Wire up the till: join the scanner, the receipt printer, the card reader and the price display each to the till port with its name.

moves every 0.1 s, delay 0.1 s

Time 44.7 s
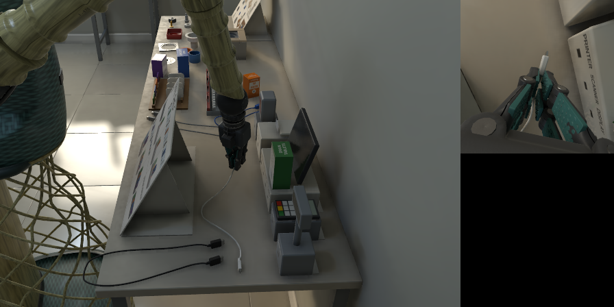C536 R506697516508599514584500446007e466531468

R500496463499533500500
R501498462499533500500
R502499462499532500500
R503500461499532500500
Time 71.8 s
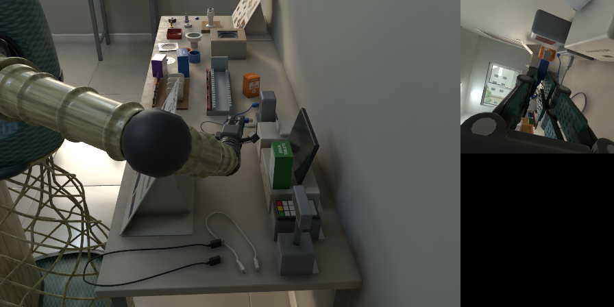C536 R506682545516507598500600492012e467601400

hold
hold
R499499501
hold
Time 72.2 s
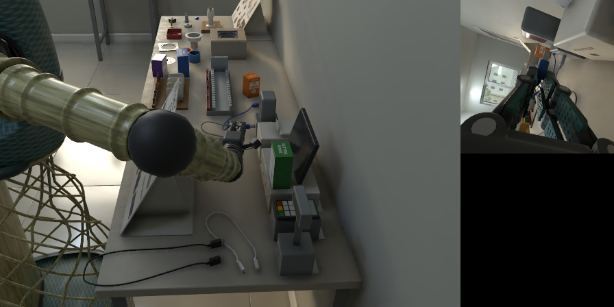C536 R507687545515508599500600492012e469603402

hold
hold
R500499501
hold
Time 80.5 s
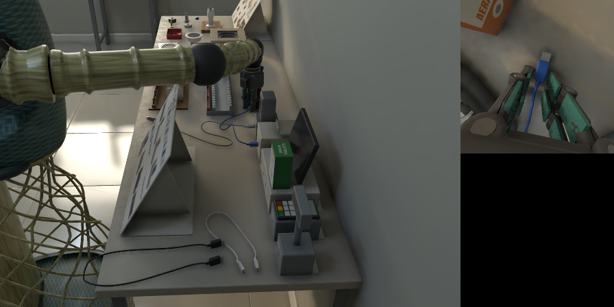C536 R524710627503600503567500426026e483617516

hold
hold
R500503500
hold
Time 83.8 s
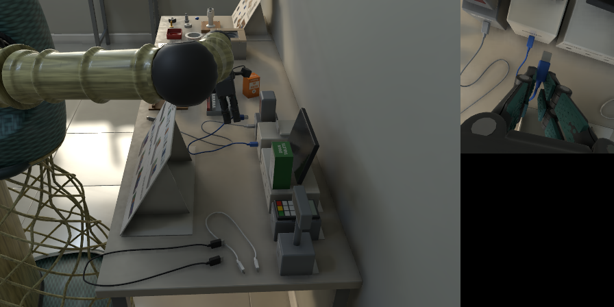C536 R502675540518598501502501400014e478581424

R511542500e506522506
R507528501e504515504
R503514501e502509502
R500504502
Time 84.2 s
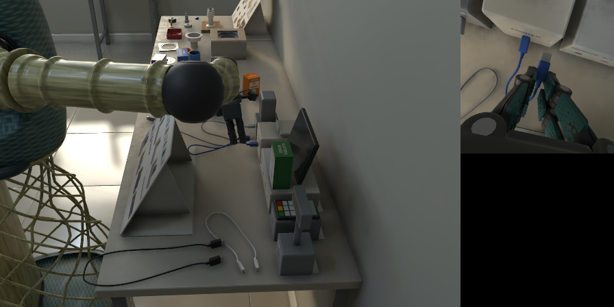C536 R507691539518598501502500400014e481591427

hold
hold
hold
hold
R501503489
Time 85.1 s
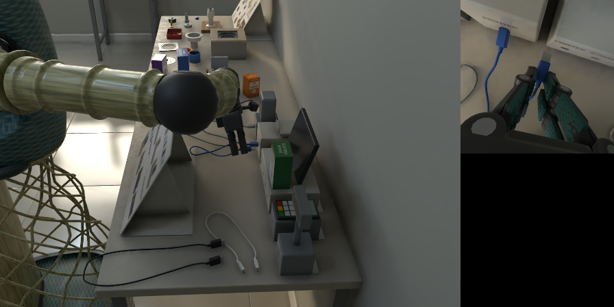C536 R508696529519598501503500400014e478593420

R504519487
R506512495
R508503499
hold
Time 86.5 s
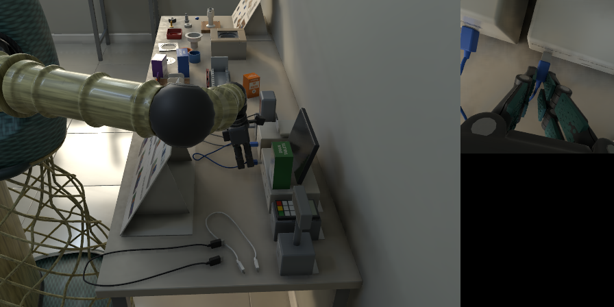C536 R512703524519598501503500400014e476597416

R504500501
R504500501
hold
hold
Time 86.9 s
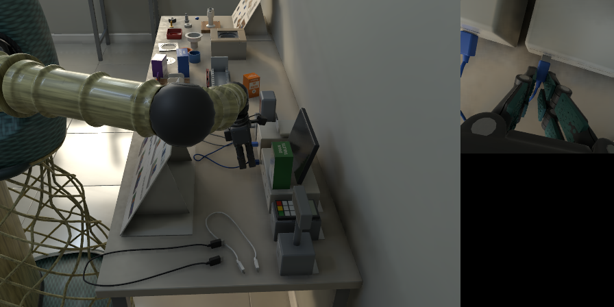C536 R514703524519598501503500400014e477597416

hold
R504500501
R508500501
R511500501
R513500501
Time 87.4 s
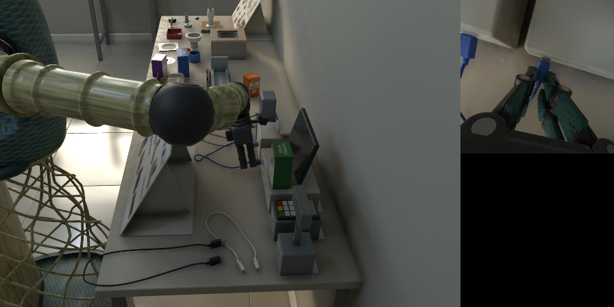C536 R515703524518598501503500400014e477597417

hold
R509500500500500498500
hold
R509500501
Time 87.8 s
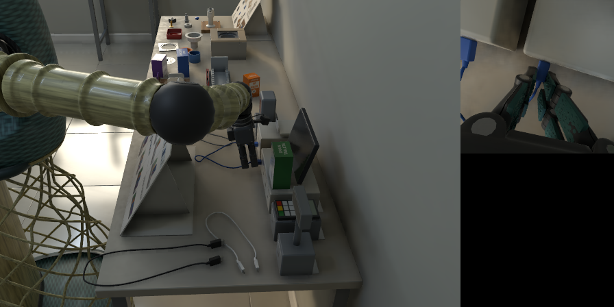C536 R515703524517598500503500400014e477597417

R508500501
R503500500
R499499500
R498499500
hold
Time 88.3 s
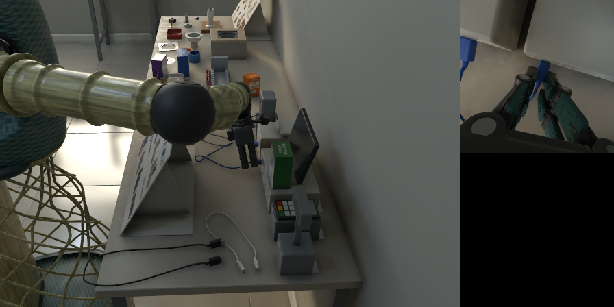C536 R515703524519598500503500400014e477597417

hold
R499498500500500500514
R500496500500500500511e499502497
R498486500
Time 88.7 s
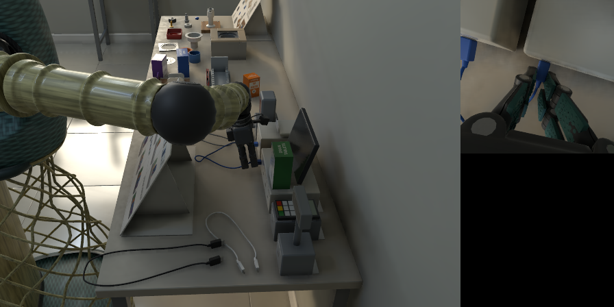C536 R515703524519598501503500400019e477597417

R495476500
R491465501
R487460503500501500525
R486462512502508501500e498485500
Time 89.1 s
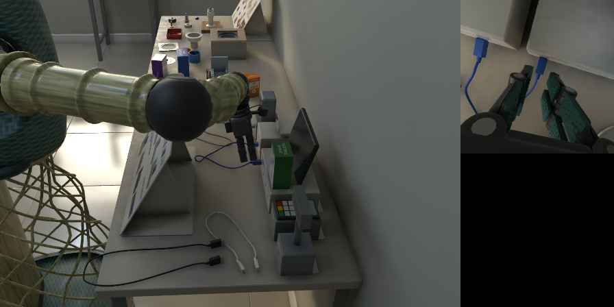C536 R514695524519598501503500400025e475592414

R486468522504516502500e503491508
R486476532507523503500
R485482540509529504500
R485484543509532504500
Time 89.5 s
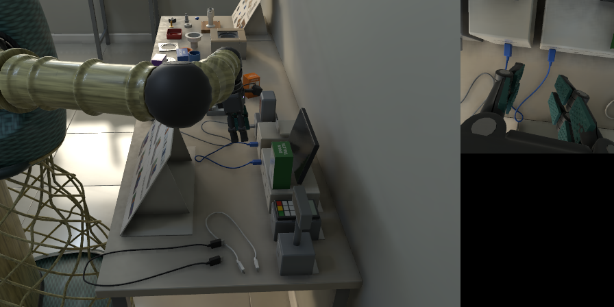C536 R508679530518598502486505401050e476587417

R485485542508532504500
R486485542509531505500e510500528
R486486541509531505500e509501526
R483488539508532505500e509501528
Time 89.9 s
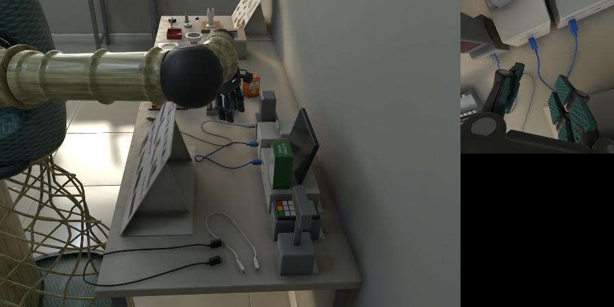C536 R501672551514599508437515424050e481585430

R479490538508532506500
R474495536506531507500
R469499533505531509500
R465502531504532510500
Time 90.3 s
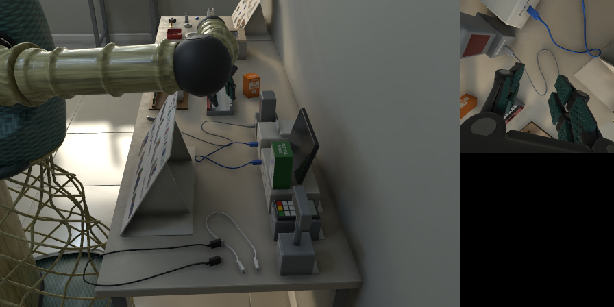C536 R493668568511599512408515465050e485585443

R463504530504531510500
R463505529503531509500e505506530
R466504527501532509500e505507528
R467504526501532509500e503505531
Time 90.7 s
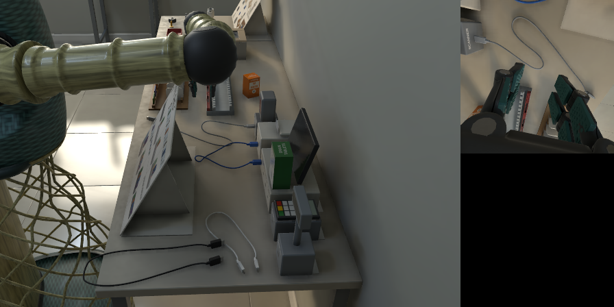C536 R479669580504599514400503507050e488586457

R466505526501532508500e502503531
R467506524501532508500e502506527
R470507522500532509500
R471514518499531509500
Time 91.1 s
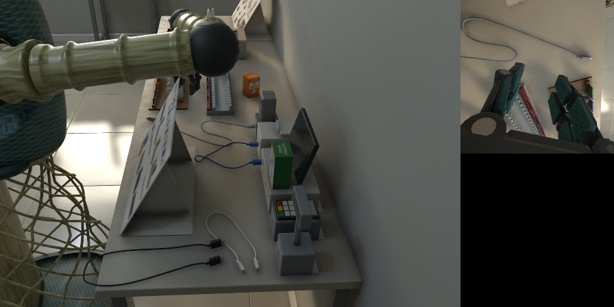C536 R463671593498599514419490558050e489588470

R471520516497531509500
R472526511496531509500
R475531506495532508500e501521518
R478531504494532507500
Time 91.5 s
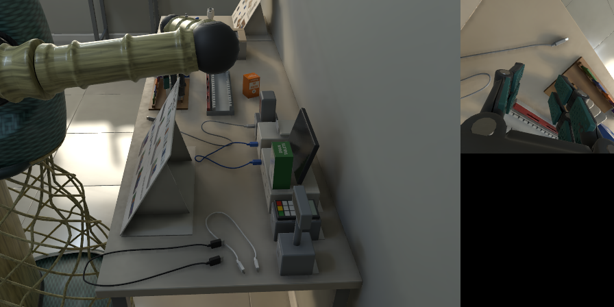C536 R450680600492599512457485589050e490593481

R480528504494532506500
R480528504494532506500
R480528504494531506500
R483525503494526505500
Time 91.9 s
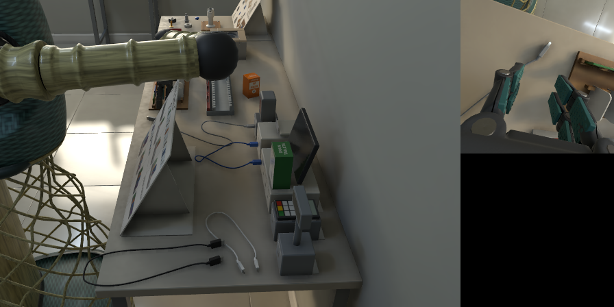C536 R441693602487599508506492600050e490601489

R487518502496520504500
R492510501498511502500
hold
hold
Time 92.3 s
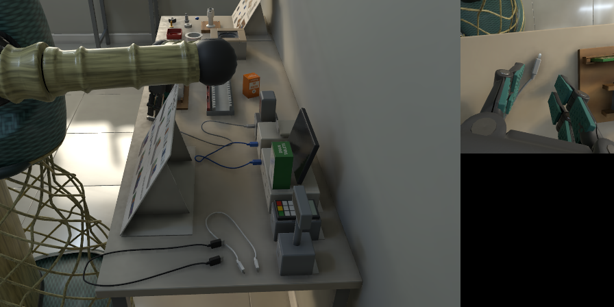C536 R435701603484598506536500593050e489606494

hold
R499507498500500500485
R498514495
R499514495
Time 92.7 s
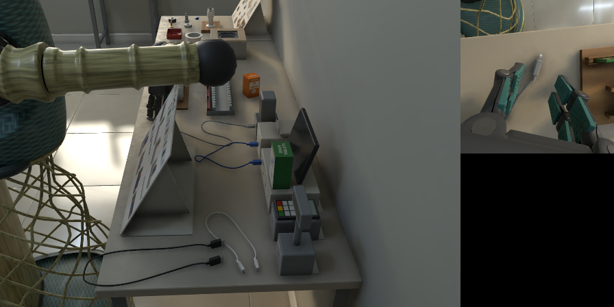C536 R435703602484598506536500593045e489607494

R500511497e500510498
R499511499
R499510500
R500507500
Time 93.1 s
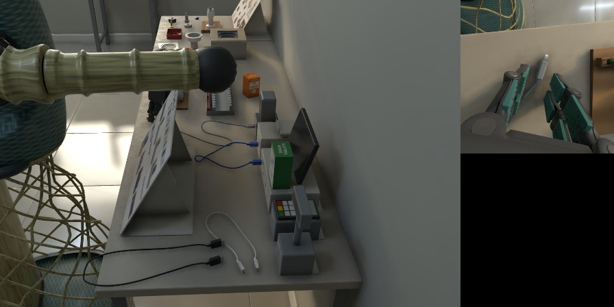C536 R435708601484598506536500593035e489611493

hold
R499503500500500500471
hold
hold
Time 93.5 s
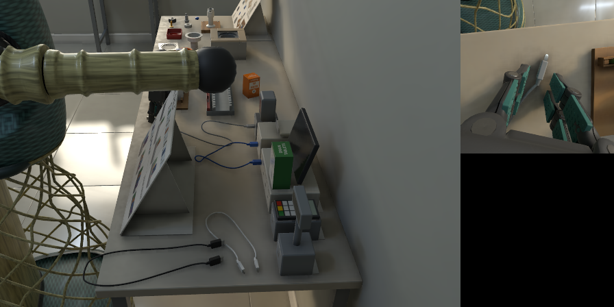C536 R435709601484599507536500593028e489611494

hold
hold
hold
R500502500499500500497
R500502499499500500497
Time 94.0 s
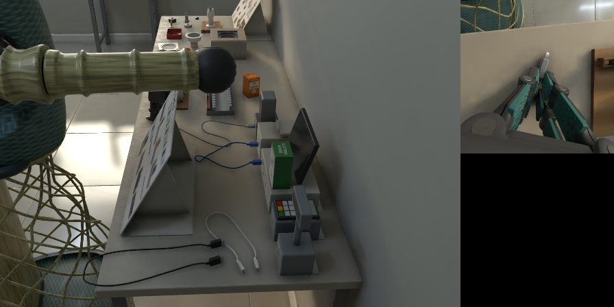C536 R435709602484598507536499593008e489611494

R500502499500500500497
R500502499500500500497
R500502499500500500497
R500502500499501500497
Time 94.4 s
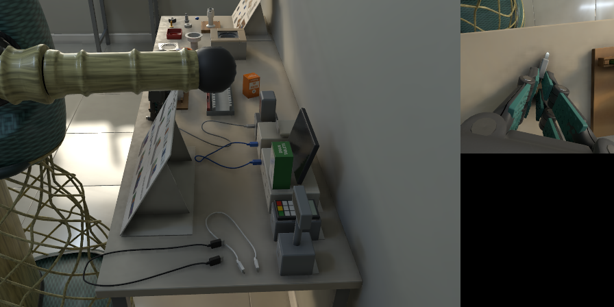C536 R435709601484599507536499593008e489611494

hold
R499502499500500501500
hold
R500502500
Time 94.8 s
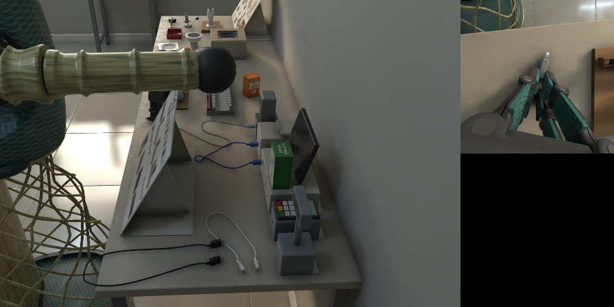C536 R434709601484598507536500593008e489611494

R500500500
R500490499
R501478499500499500500
R506469500500492499500
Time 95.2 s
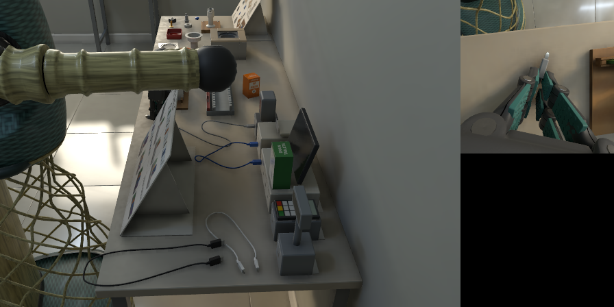C536 R434707601484598506536500593008e489610493

R509468499500484500500
R514470500499476500500e501485495
R517473499499470500500e500488498
R518473500500467500500e499487501
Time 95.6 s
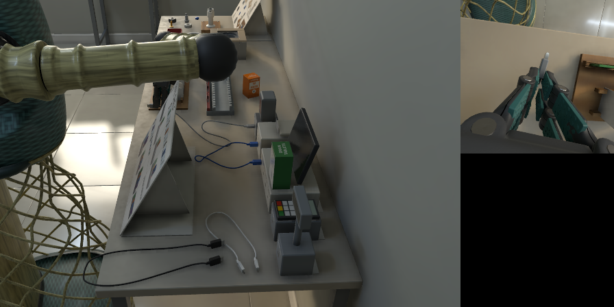C536 R439692601483598502509500600008e489602491

R519472499500467500500e499487500
R519471499500467499500e499486500
R520473499500467499500e499488501
R520474497499467500500e499488500
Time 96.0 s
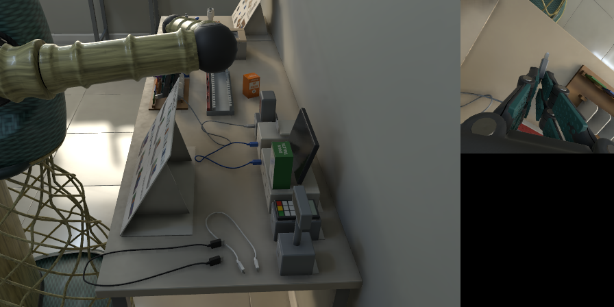C536 R448680600484599494459499591008e489596491

R521475495499467499500e498486501
R521477491498468495500e498482499
R522480487496469490500
R523484484495470487500
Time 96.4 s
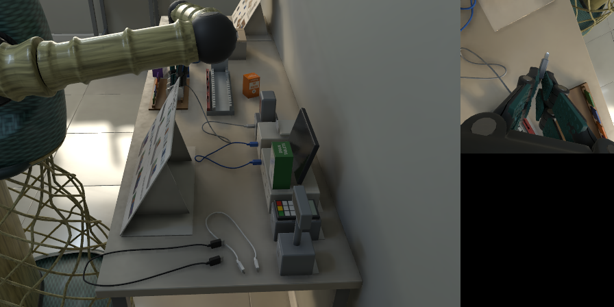C536 R458669597494599486421504561008e489590490

R524486481495471485500
R525486479495471484500
R526486478496471483500
R526486478498471483500e496476475
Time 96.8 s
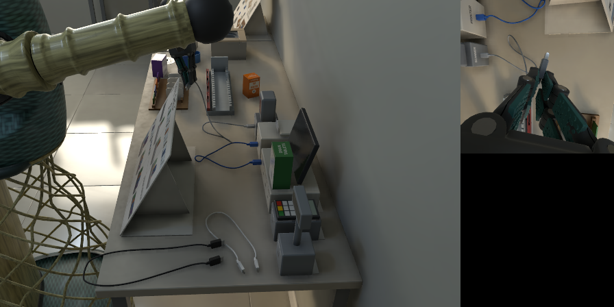C536 R468663588523596482406526520008e487577488

R525486478501472483500
R526486478504472484500
R526486478505471484500
R524486476506471484500
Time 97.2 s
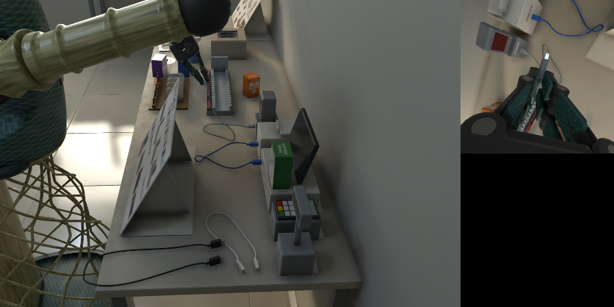C536 R479657580547588497413546485008e485567472

R523487475507471485500
R521487474508471487500e482486427
R518489472509471489500e472474427
R515488471511471491500e465475426
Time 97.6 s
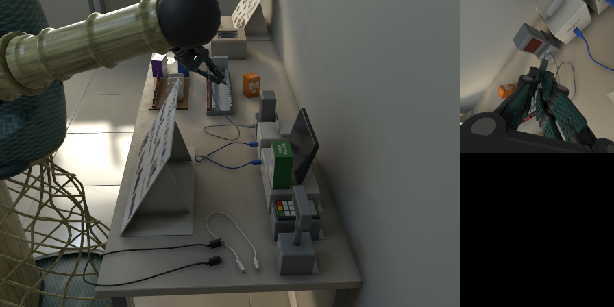C536 R490651567560573534443568455008e479562444

R513489471512470494500e462483426
R513491469512470495500e463493430
R512494466512471495500e466512433
R510498465511471495500e470529435
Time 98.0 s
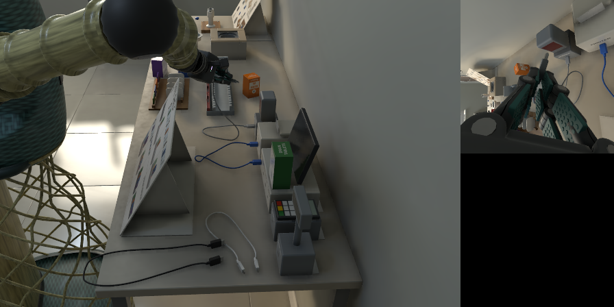C536 R496647554544558569473582449008e463555413

R510503464511471495500
R510510461513478496500
R510518458514488498500e476563450
R510524455514495499500e473564455
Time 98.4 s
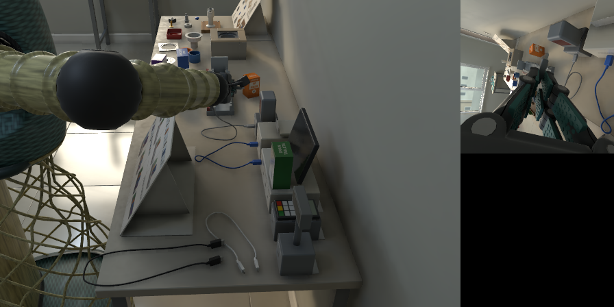C536 R499649538519541589497591459008e451571388

R509529454514498500500e472557461
R508536454514498500500e475547470
R508541455517498500500e485537484
R509546458517499500500e497526496
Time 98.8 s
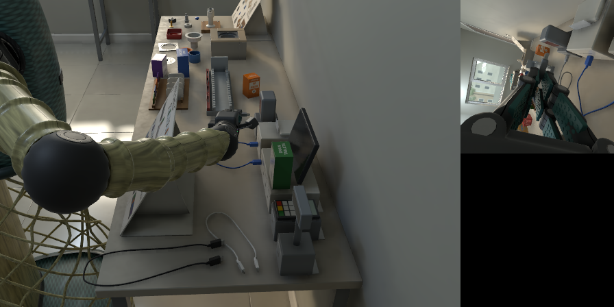C536 R502663518515521597500598479008e439594371

R512548468510500500500
R511547481
R508538493500500500500
R506526499
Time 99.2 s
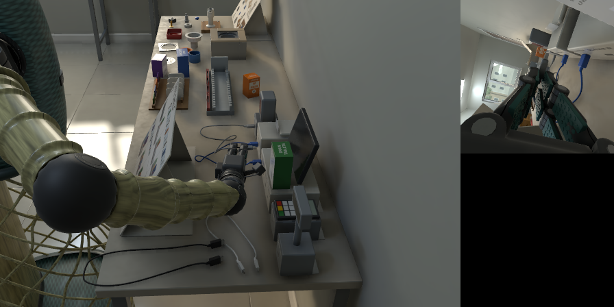C536 R506681506515508599500600491008e440604371

R503512501
R500503502
hold
hold
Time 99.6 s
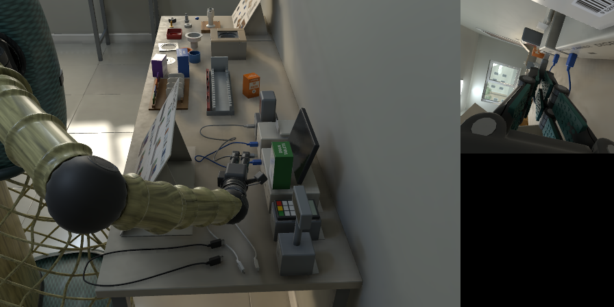C536 R508688506515508599500600491008e443607374

hold
R501510501
R502521501
R502530501
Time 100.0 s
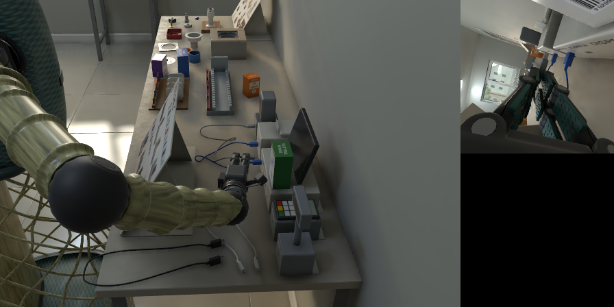C536 R508689506515509599500600491008e444607374

R502533501
R504526501
R506517501
R506509501
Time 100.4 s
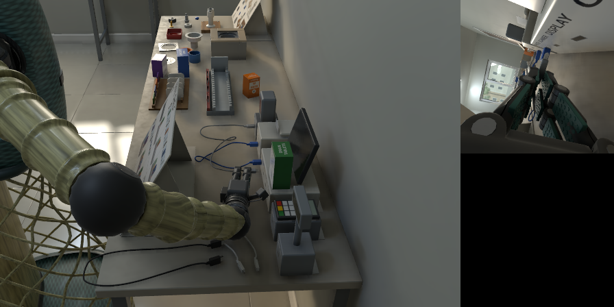C536 R510703506514508599500600492008e449614379

R506503500
R504500501
hold
hold
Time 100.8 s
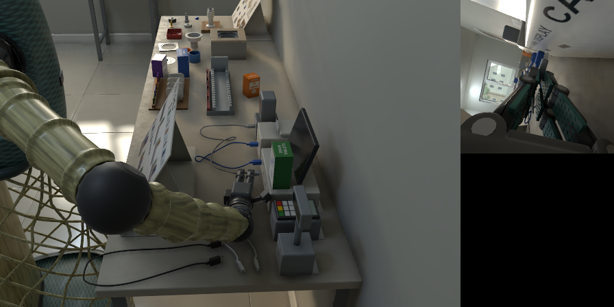C536 R512704506515509599500600491008e451615381

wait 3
R499499500
hold
hold
R500500500
hold
hold
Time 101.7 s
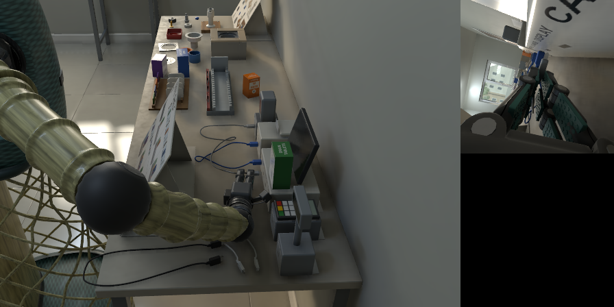C536 R512704506515509599500600491008e451615381

R502500502
R504500503
R506500502
R505500501
R503500500
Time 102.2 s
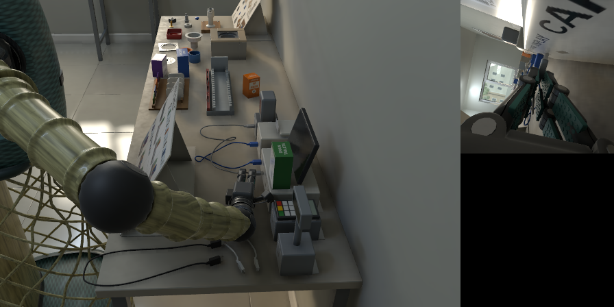C536 R513704506515509599500600491008e452615382

R503500500
R503500501
hold
R504500501
R508500501
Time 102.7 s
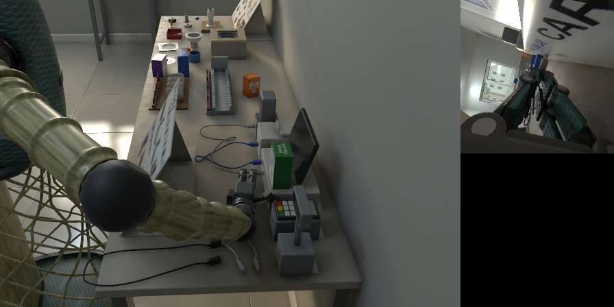C536 R514705506514508599500600491008e452615382

R512499501
R512499501
hold
hold
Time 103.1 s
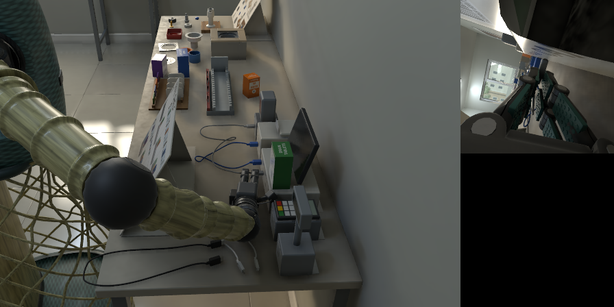C536 R515704506513508599500600491008e454615383

R502500501
R498500501
R497500501
hold
R497500500
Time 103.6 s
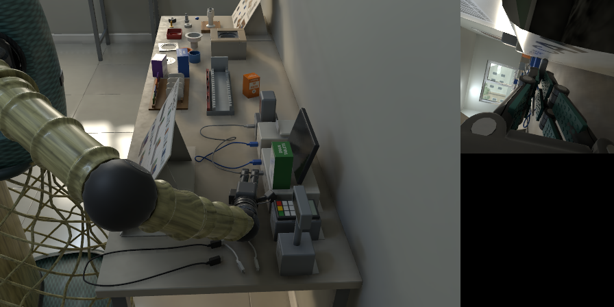C536 R515705507514509599500600491008e453615383

hold
R498500500500500500511
R499500499
R499499497
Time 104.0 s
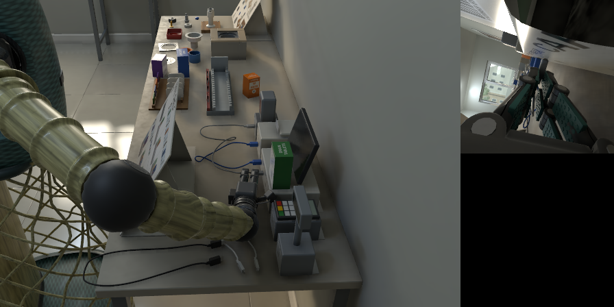C536 R515705507515508599500600491008e453615382

R498497488
R494493479
R486481481
R479471487499499500531
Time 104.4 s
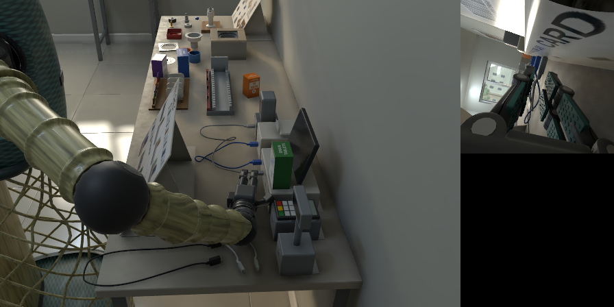C536 R514703501515509598500600491019e449613379

R479473490495496500500
R483480489490494499500e481475484
R486485489488493499500e485474489
R489490486487492499500
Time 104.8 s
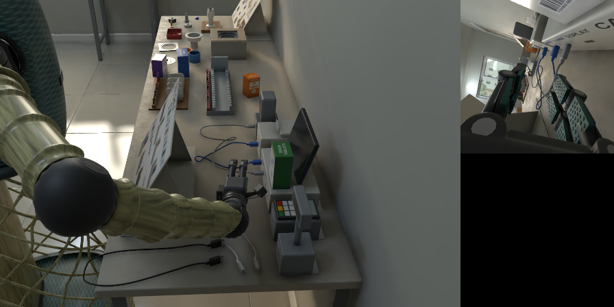C536 R505693496511516598501599484051e439605370

R492495486485491499500
R495495486484492499500
R494497487483492499500
R493497486483492498500
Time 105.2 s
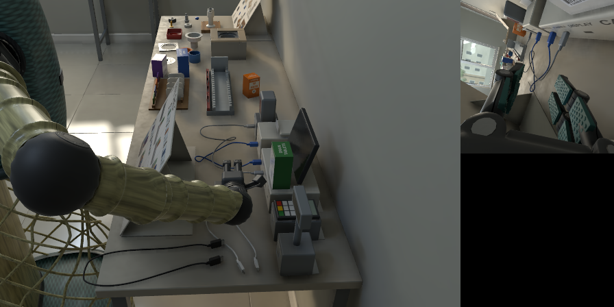C536 R502690489501536593505593464050e436591369

R494497485482493498500
R495497484481494498500
R493496482478493496500
R491496477475493495500e507431538
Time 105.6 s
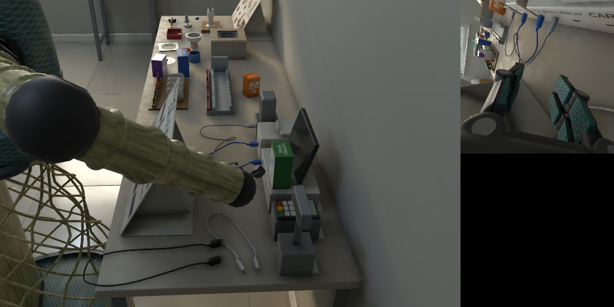C536 R499688482494559581512581442050e438572376

R490498473473494494500e505432543
R489505470472496493500e506437549
R489510468472497492500e509444554
R490513467475497491500e511452556
